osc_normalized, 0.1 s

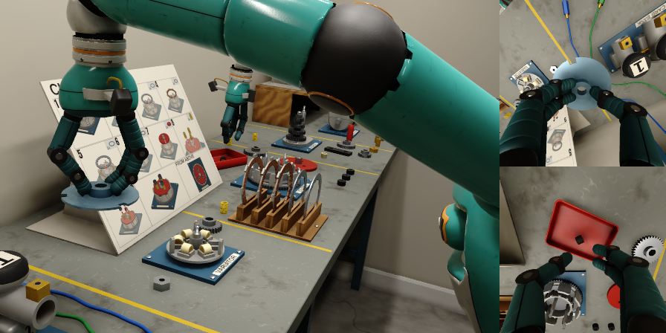R 695 -352 83, 9 -2 -100, -4 -100 2, 30, tips 0 -24 145, 12 23 146, -12 22 146. L 618 350 182, 0 -1 -100, 65 76 -1, 19, tips 0 19 144, 12 -18 145, -12 -17 145. Base. Camera 277 854 406, 27 -91 -30, -95 -31 10

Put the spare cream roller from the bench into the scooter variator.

[-0.026, -0.031, 0.134, 0.005, 0.017, 0.000, 0.52, 0.000, 0.000, 0.000, 0.000, 0.000, 0.000, 0.000, 0.000, 0.000, 0.000, 0.000, 0.000, 0.000, 0.000, 0.000, 0.93, 0.000, 0.000, 0.000, 0.000, 0.000, 0.000, 0.000, 0.000, 0.000, 0.000, 0.000, 0.000]
